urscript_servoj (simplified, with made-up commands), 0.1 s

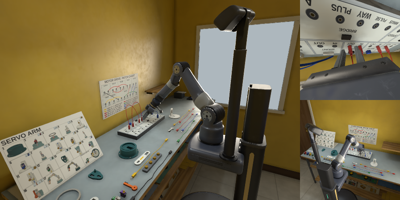R joints 22 50 82 55 36 -95, 635 -114 63, 53 31 -79, -51 86 0, 30. Torso joints 525. Base. Camera -106 1036 606, 49 -83 -27, -87 -50 -3
servoj([0.3831, 0.8759, 1.4246, 0.9645, 0.6333, -1.6584])
rq_move(186)
set_torso([0.525])
set_base([0.000, 0.000, 0.0000])

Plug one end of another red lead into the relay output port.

servoj([0.4305, 0.7799, 1.4944, 0.9309, 0.6783, -1.6563])
set_base([0.000, 0.000, 0.0002])
